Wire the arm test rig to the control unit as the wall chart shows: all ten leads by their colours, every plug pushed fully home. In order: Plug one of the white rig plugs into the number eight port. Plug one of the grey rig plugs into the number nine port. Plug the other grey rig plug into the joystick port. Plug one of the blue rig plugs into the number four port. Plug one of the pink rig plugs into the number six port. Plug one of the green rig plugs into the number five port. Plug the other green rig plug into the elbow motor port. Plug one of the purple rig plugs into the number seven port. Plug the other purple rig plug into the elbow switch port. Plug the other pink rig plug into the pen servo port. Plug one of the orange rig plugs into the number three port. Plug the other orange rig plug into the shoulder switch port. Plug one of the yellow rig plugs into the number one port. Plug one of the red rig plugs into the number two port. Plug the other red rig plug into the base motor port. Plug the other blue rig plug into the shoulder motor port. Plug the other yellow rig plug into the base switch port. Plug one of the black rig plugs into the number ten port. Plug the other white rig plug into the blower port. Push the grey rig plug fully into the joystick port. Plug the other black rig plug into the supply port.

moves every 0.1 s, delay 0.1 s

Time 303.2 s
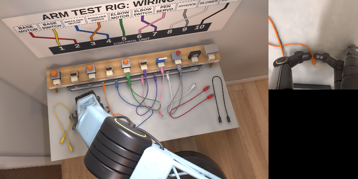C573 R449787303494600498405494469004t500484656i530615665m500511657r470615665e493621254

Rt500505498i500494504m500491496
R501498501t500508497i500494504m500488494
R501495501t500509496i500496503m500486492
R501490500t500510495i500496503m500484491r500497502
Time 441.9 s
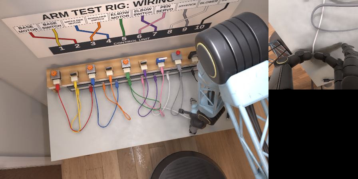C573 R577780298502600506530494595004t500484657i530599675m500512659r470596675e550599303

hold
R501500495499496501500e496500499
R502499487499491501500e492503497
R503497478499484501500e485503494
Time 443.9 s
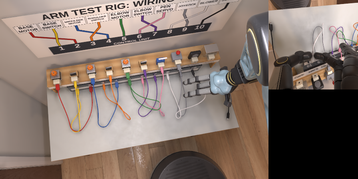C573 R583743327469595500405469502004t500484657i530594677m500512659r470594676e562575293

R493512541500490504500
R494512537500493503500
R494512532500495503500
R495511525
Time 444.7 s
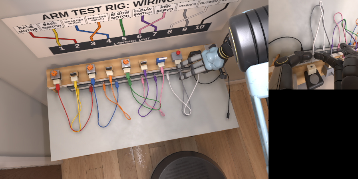C573 R579752353463593492409462484004t500484657i530594676m500512659r470594676e564594306

hold
hold
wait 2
R501499502m500478484
R501499505499500500500
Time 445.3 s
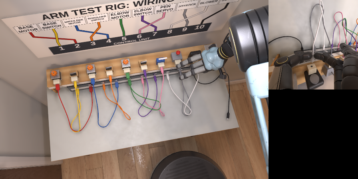C573 R579752353463593492409462484004t500484657i530594676m500512659r470594676e564594306

R500499506
R500499505
R500499504500500499500
R500499505
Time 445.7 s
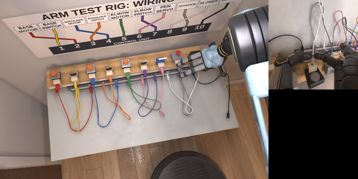C573 R579751356463592492409462484004t500484657i530594676m500512659r470594676e564594307

R499501504
R499503503
R498504503
R498503503
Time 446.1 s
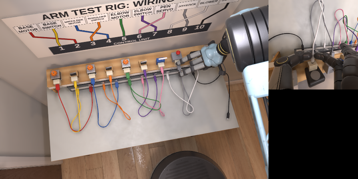C573 R578752357464593492408463484004t500484657i530594676m500512659r470594676e563596307

R499501504
R499499504
hold
R500500503
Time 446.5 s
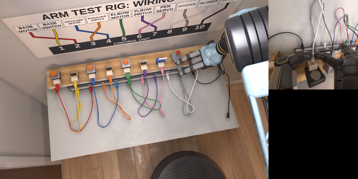C573 R578752358464593492408463484004t500484657i530594676m500512659r470594676e563596307

hold
hold
Rt500511495m500478483
R499500503
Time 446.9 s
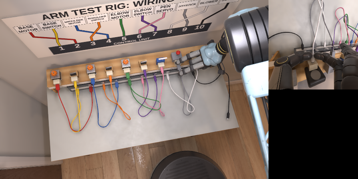C573 R578752359464593492409463484004t500484657i530594676m500512659r470594676e563597307

R499500505
R499499507
R499499508
R498500508
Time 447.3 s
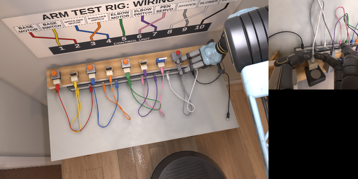C573 R578752360464593492408463484004t500484658i530594676m500512659r470594676e563597307

R498500508
R498500510
R498500511
R498500510t500512492m500480487
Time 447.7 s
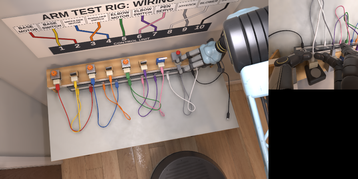C573 R578752361464593491409463485004t500484657i530594676m500512659r470594676e563598308

hold
hold
R499500504t500509495m500485492
R500499500t500502499m500495498
R500499499499500500500t500499500m500500501
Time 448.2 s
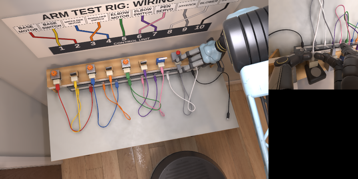C573 R578752361464593492409463485004t500484657i530594676m500512659r470594676e563598308

R501498498m500500499
R504490496500500500500
R504481494502500499500m500500499
R491479491507498497500t500497500i500504498m500504500r500504498
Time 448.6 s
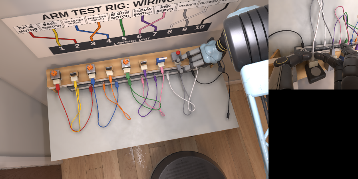C573 R578750361464593491409463485006t500483657i530594676m500512659r470594676e563596307

R476484489511497495500t500498500i500516491m500503501r500516491
R468492488512497494500t500496500i500517491m500505501r500520489
R468498488511497495500i500516490r500520488
R473503490508498496500t500498500i500514490r500514489
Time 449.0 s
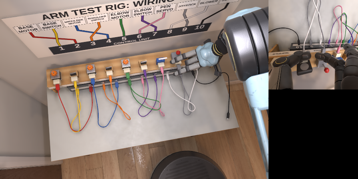C573 R570744357469595503407471477011t500481657i530607670m500516660r470608669e556584297

R477505492505499497500i500512491r500508493
R478507492504499498500i500509493m500501500
R482507494504499499500r500503497
R489504496r500503497
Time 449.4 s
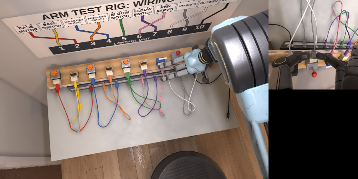C573 R559746353474596512406478473016t500479657i530623659m500518660r470619662e550581292

R496501499501499500500r500506494
hold
hold
hold
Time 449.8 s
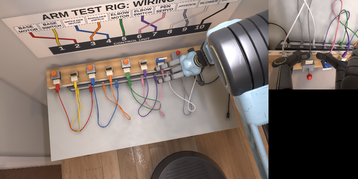C573 R557747352474596513407479471016t500479657i530624658m500519660r470618662e549581291

R501500500
R501503500
R502509500
R502513500
R502515500
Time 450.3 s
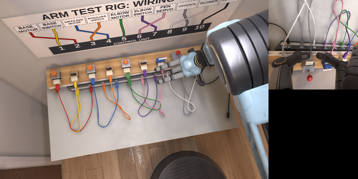C573 R557749352474596513407479471016t500479657i530624658m500519660r470619662e549582292

R501511500
hold
hold
Rt500502500m500498500
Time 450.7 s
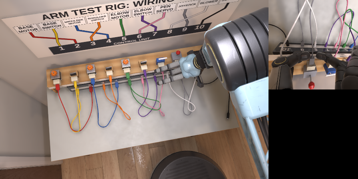C573 R557753352474596513407479471016t500479657i530624658m500519660r470619662e549585295

Rt500505500m500495500
Rm500495500
Rt500504501m500495500
Rt500503501m500495500
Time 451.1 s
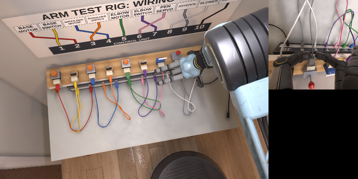C573 R557753352474596513407479471009t500482657i530624658m500515660r470619662e549585295

Rt500503500m500495500
Rt500504500m500495500
Rt500505500m500495500
Rt500500499m500495500
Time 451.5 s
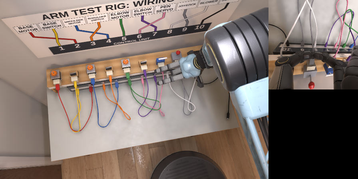C573 R557753352474596513407479471000t500486658i530624658m500509660r470619662e549585295

Rt500499499m500494499
Rt500503498i500499500m500496497r500505495
R500500502t500505498i500496504m500496497r500502498
R499500505i500493506r500499500
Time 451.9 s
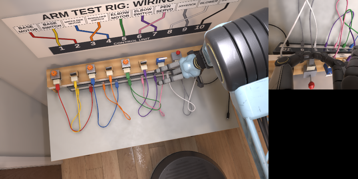C573 R557753352474596513407479471000t500485659i530624658m500507661r470619662e549585295

R499500506i500492506r500499501
R498499508t500504498i500492506m500494497r500499501
R498499509i500492506r500499500
R497499510t500504498i500492505r500498501
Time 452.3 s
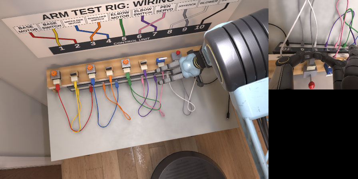C573 R557753353474596513407479471000t500487658i530615665m500508661r470615665e549586295

R497500510
Rr500496503
hold
Rr500497502
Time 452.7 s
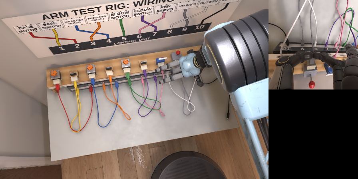C573 R557753353474596513407479471000t500487658i530607670m500508661r470612667e549586295

R498500509i500501500r500499500
R499500505500500500500t500501499i500505497m500498498r500504497
R500500501t500496500i500512492m500505499r500511492
R501500500t500493500i500515488m500509499r500514489
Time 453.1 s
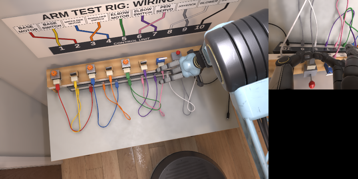C573 R557753353474596514407479472000t500487658i530609669m500509661r470610668e549586295

R501500499t500492501i500512490m500510500r500511491
R501500497t500493500
R500499496t500497500m500503500
R500491496
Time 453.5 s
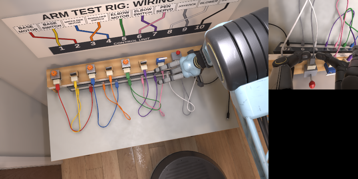C573 R558753353474596514407479471015t500480658i530623658m500518660r470624658e550585295

R502483495500499500500m500501500
R508482492499494499500t500496500m500504500
R515486489498488498500t500494500m500506500
R524490486498479497500
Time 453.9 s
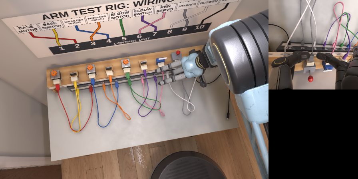C573 R559747350474596512408479468019t500478658i530624657m500520660r470624657e550580292

R533493483498471496500m500503500
R539495480499466495500
R542495479499463494500
R541499477500462494500
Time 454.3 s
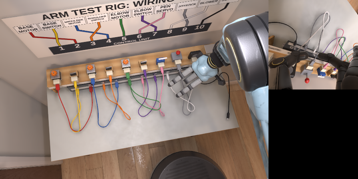C573 R572744342477597501427484434029t500473658i530624657m500525660r470625657e555578292

R539504476500461494500
R538510475500461495500
R536516475500462496500
R535518474501462497500
